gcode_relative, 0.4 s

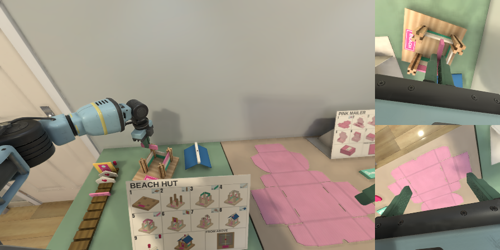R 324 -468 333, 1 -1 -100, 1 100 -1, 110. L 581 252 186, -1 -1 -100, 99 -13 -1, 5. Base. Head 5 38. Camera 158 8 661, 79 7 -62, 9 -100 0

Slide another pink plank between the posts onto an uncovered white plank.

T2 G91 G1 X39.0 Y-35.5 Z-21.2 A0.0 B-0.1 C-3.7 S0.0
